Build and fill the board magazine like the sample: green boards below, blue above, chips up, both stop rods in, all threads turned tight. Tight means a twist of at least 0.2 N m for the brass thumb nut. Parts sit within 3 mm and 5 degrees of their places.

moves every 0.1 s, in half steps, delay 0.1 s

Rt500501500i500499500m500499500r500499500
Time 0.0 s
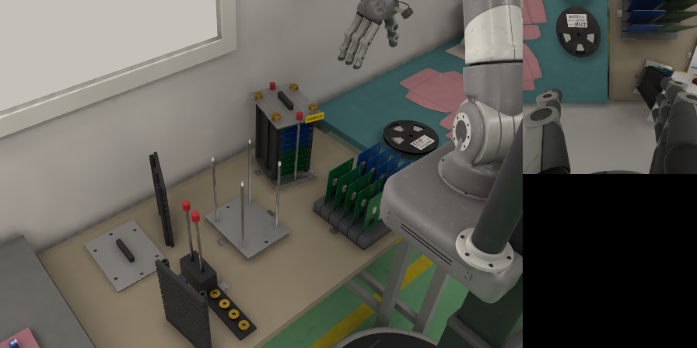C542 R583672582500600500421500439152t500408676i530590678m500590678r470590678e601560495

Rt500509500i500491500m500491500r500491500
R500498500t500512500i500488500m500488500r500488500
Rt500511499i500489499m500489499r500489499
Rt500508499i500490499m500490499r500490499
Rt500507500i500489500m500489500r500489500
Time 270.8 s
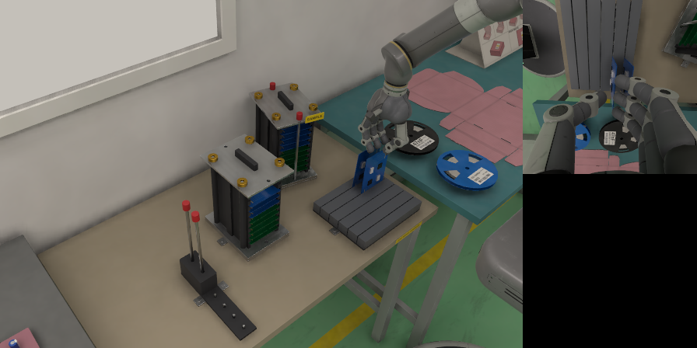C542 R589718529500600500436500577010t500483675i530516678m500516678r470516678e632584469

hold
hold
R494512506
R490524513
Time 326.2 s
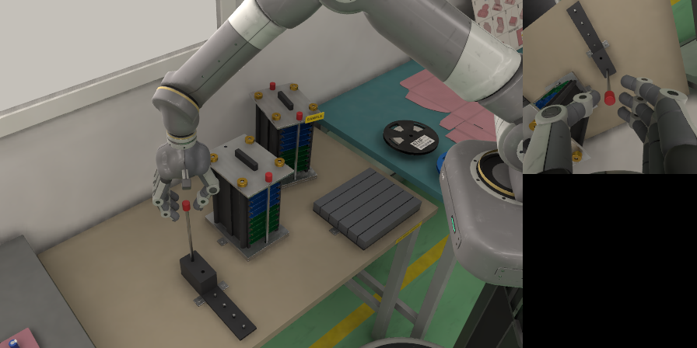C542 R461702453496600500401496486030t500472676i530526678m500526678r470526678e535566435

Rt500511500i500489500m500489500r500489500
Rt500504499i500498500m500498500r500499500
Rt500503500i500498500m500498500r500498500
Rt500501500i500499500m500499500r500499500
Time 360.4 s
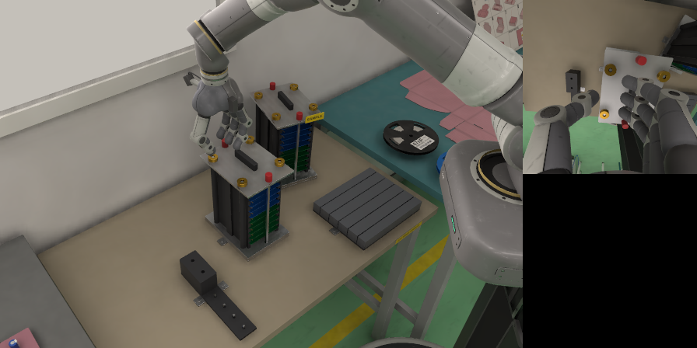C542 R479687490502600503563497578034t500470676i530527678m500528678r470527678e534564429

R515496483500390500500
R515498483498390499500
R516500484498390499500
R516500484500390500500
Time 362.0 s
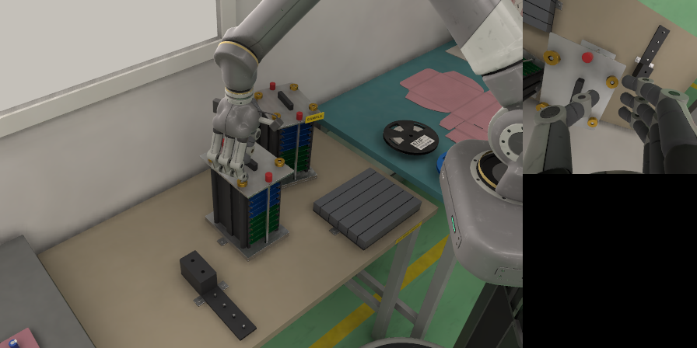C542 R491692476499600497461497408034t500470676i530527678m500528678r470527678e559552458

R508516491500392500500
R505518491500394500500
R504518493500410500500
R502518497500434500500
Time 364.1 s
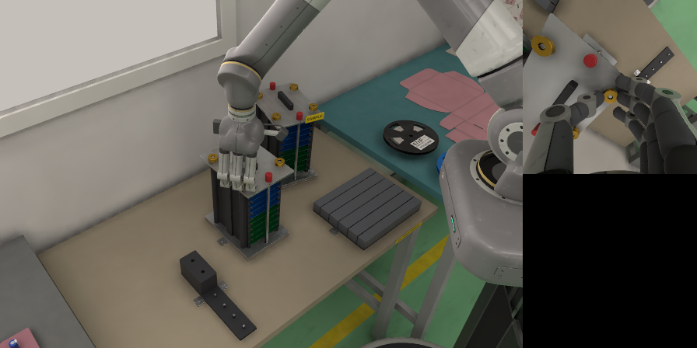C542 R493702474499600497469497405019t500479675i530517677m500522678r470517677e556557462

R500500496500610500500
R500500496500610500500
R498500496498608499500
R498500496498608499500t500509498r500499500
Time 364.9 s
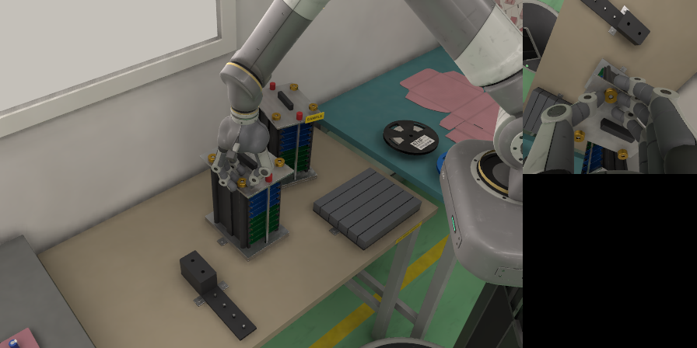C542 R493701474497600501409497541019t500480676i530515677m500522679r470514677e547554442

R496500500502610501500
R497500501500610500500
R497500501500608500500
R497500501500608500500
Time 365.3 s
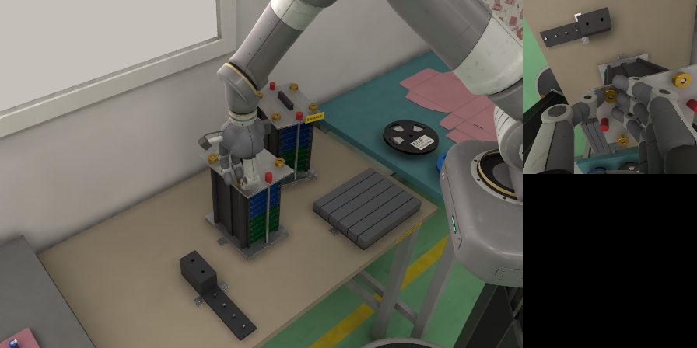C542 R493701473499600502470497595018t500480676i530513677m500522679r470513677e541556432

R499500502501610498500
R499502502501610498500
R499502502503608499500
R501502503502608501500
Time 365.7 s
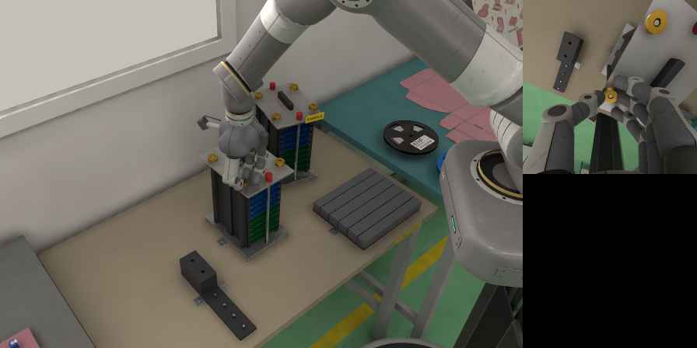C542 R493701473502600502551497586018t500480676i530513677m500522679r470513676e536560421

R501502503500610500500
R500502507501610498500
R501504505501610498500
R503504502501610498500m500488496r500499500
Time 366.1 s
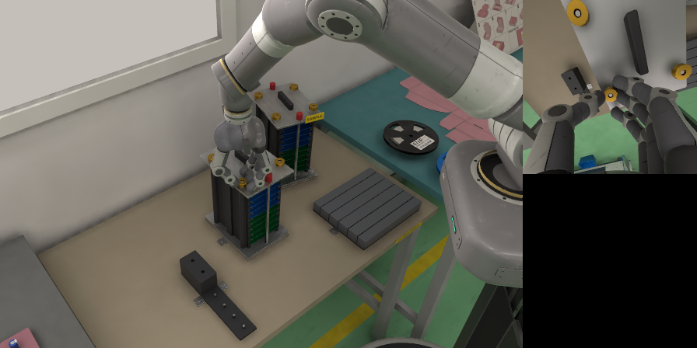C542 R492701473503600500598497520017t500481675i530513677m500522679r470513676e531567411

R505504503501610498500
R506506506501610498500t500505498i500501500m500492497r500501500e484536472
R505508503500608500500t500503500i500502501m500494498r500502501e486536473
R504508500500608500500
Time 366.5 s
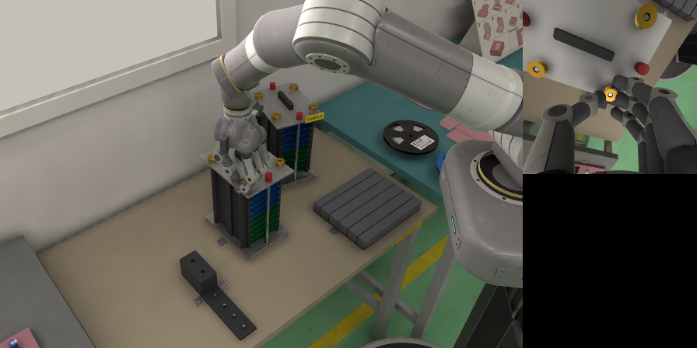C542 R492700473502600498580497440015t500482675i530513677m500520678r470513676e527574403

R505508499498602499500t500501500i500501500m500495498
R507510500498564499500i500500499m500499500r500500499
R507510500499522497500t500500499m500503501
R505508499t500498500i500502500m500504501r500501500
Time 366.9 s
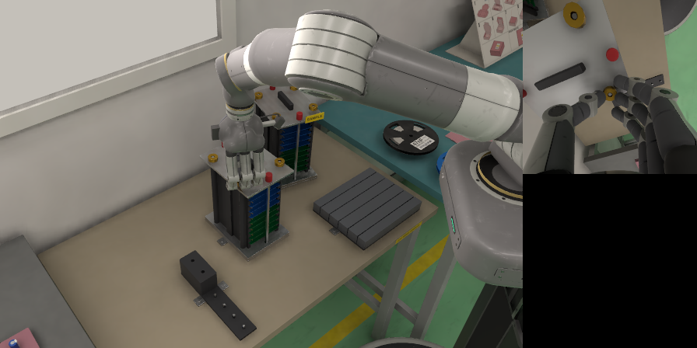C542 R492700474500600497524497403014t500481675i530514677m500518677r470514677e525581397

Rt500497499i500503500m500505500r500503500
Rt500496500i500505500m500506500r500505500
Rt500490500i500511501m500508500r500511501
Rt500489501m500504500r500510501
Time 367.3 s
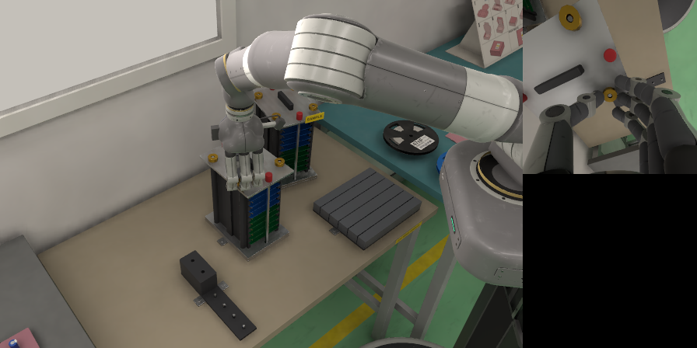C542 R492701474501600497522497403022t500478675i530517677m500523678r470516676e525582397

Ri500508501r500508501
Rt500498501
hold
hold
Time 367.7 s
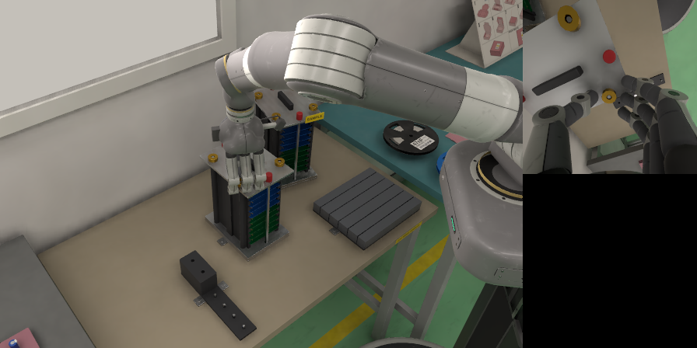C542 R493701473501600497523497403035t500469676i530527678m500528678r470527678e525582397

R500486500t500501500
R500472500500498500500
R500468500500486500500
R502472501500470500500
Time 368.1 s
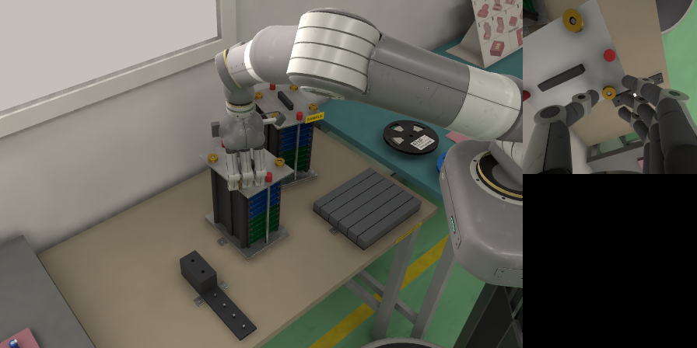C542 R493697474501600497525497403034t500470676i530527678m500528678r470527678e525580397

R503476502500440500500
R506480506500414500500
R509482508500398500500
R511484509500392500500
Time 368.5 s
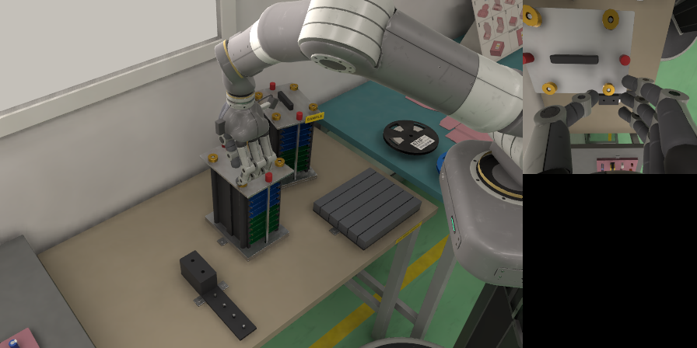C542 R494692474502600498570497429034t500470676i530527678m500528678r470527678e529571400

R512484512500390500500
R514486513500388500500
R515488514500388500500
R517490515500390500500
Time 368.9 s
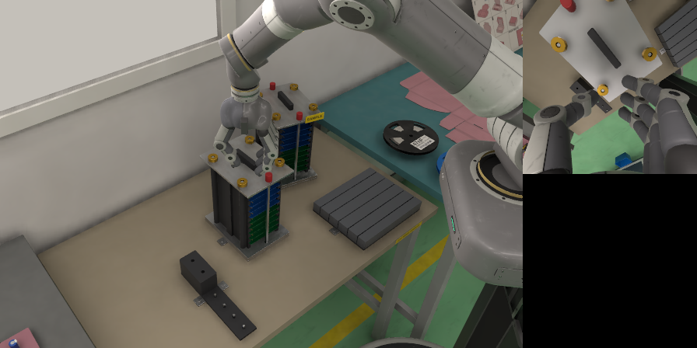C542 R496689477503600500600497506034t500470676i530527678m500528678r470527678e535561409

R517490515500390500500
R517492515500388500500
R520494514500388500500
R519496516500390500500
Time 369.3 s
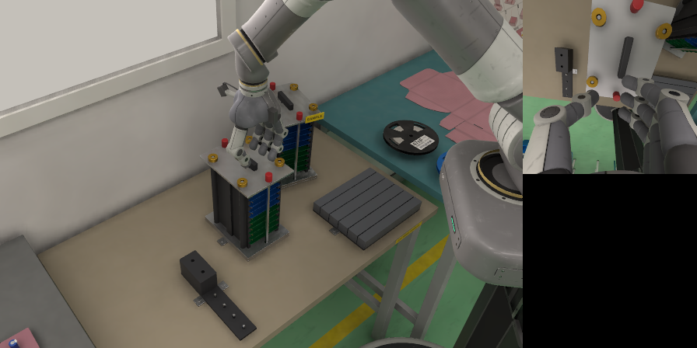C542 R500687480501600503560497580034t500470676i530527678m500528678r470527678e543552420

R519496516500390500500
R519498516500388500500
R519500516500390500500
R519502516500390500500
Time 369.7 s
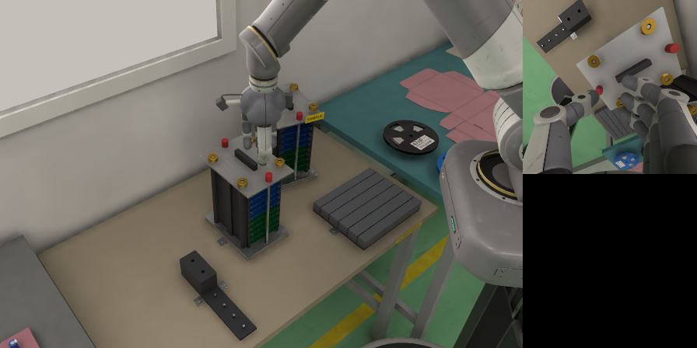C542 R504687484499600503479497598034t500470676i530527678m500528678r470527678e551546431

R519504516500390500500
R519506516500390500500
R517508515500388500500
R517508515500388500500
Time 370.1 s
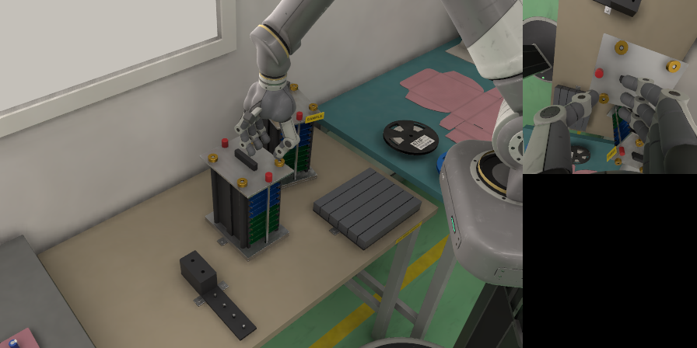C542 R508688487497600501412497548034t500470676i530527678m500528678r470527678e559544443

R517510515500390500500
R517512515500390500500
R515514514500390500500
R514516513500388500500
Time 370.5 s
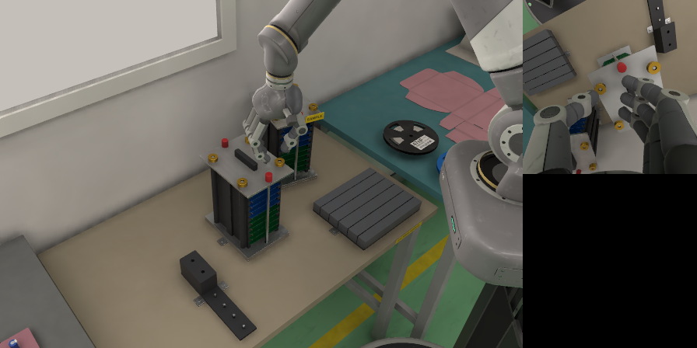C542 R512690490497600499406497465034t500470676i530527678m500528678r470527678e565545454

R513518510500388500500
R511518509500390500500
R509518508500392500500
R506520506500398500500
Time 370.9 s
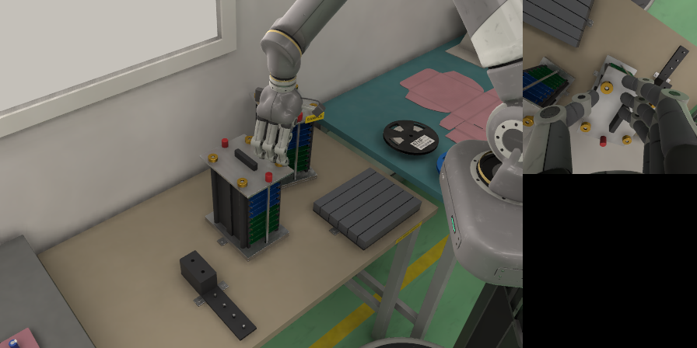C542 R515694492499600497465497406034t500470676i530527678m500528678r470527678e571548464

R503520502500420500500
R502518501500446500500
R503520499500472500500
R501522498
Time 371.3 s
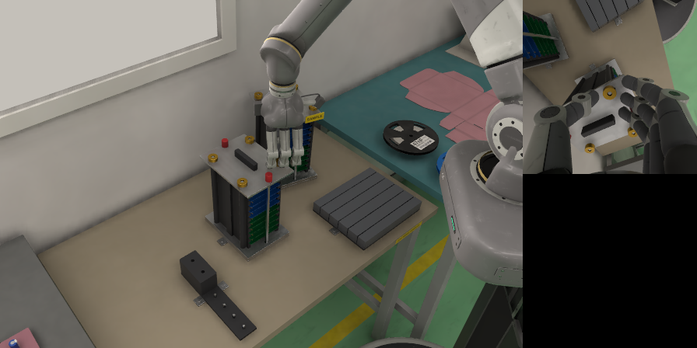C542 R516699493501600497519496402034t500470676i530527678m500528678r470527678e573552471

R500516500
hold
hold
hold
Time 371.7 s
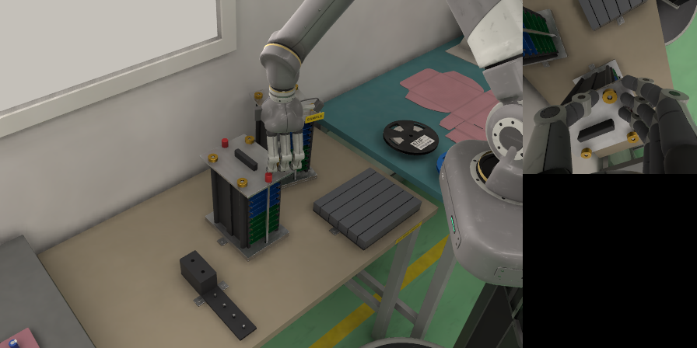C542 R516701493501600497520496402034t500470676i530527678m500528678r470527678e572554473

hold
Rt500505499i500497500m500496500r500497500
R500502500t500513499i500489500m500489500r500489500
Rt500512500m500489500
R498500499502508501500t500501500i500501500m500499500r500501500
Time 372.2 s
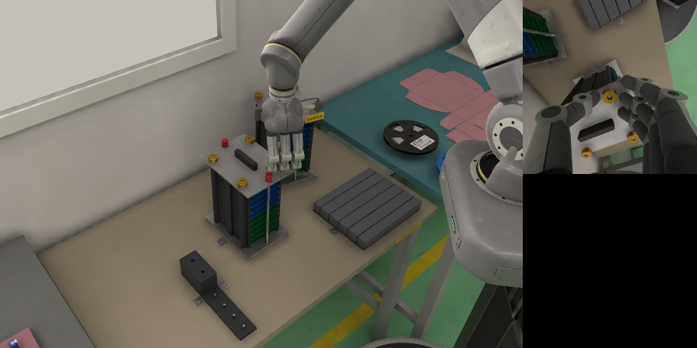C542 R516701493501600497520497402026t500474676i530524678m500524678r470524678e572554473

R499500497500546500500t500502499i500502500m500500499r500502500
R501500498500588500500t500506497i500500499m500497498r500500499
R501500498500606500500t500509496i500496498m500496498r500496498
R501500498500608500500r500497499
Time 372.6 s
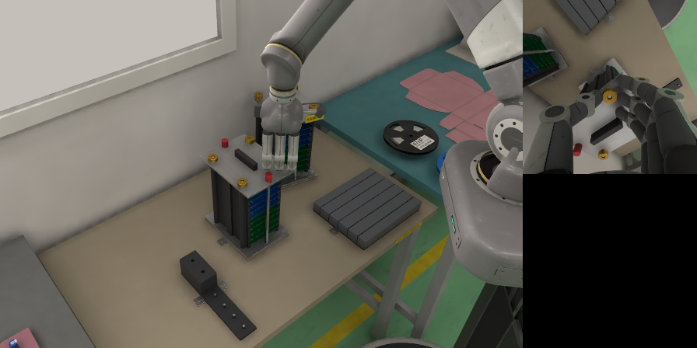C542 R515702493499600497485497401021t500477676i530521678m500522678r470521678e570553470

R501500498500608500500t500509497i500497500m500494499r500497500
R499498497499610502500i500498500r500498500
R499498497499610502500
R499500497500608500500m500493498r500499500
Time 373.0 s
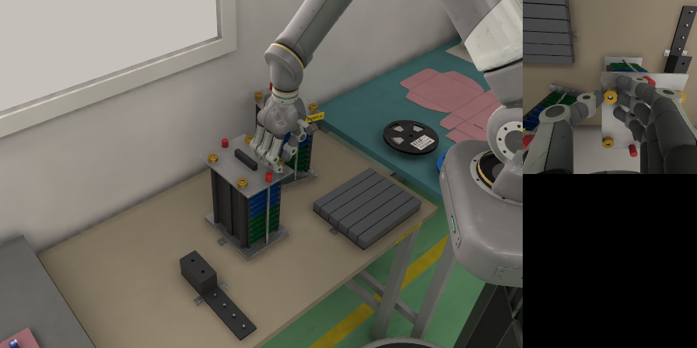C542 R516702493497600498416496445020t500478675i530517677m500522678r470517677e565551463

R498500496498608499500i500499500r500499500
R497498498498608499500
R498498499500608500500t500509497i500499500r500499500
R497500498500608500500
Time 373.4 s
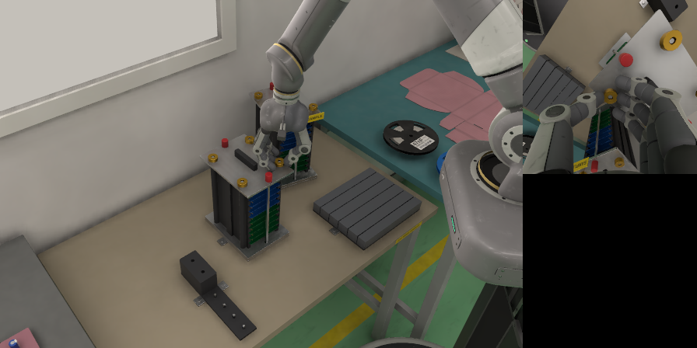C542 R516702493497600500403497525020t500478675i530516676m500522678r470516677e558550455

R497500498500608500500i500499500m500492498
R497498501500608500500
R497498501500610500500r500499500
R497500501500610500500
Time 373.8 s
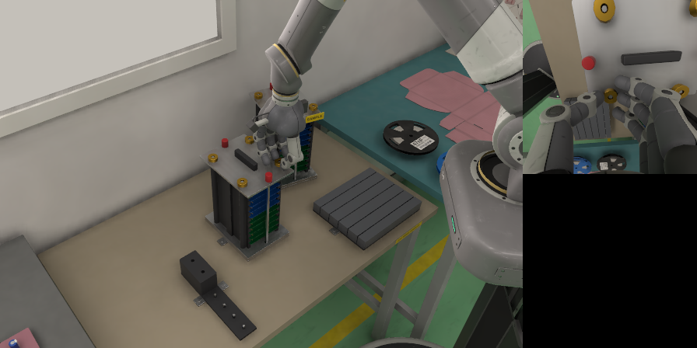C542 R516702493498600502454497589020t500479675i530516676m500522678r470516677e551551445

R497500501501608498500
R499500502501608498500m500491497
R499500502500608500500
R501500503500608500500
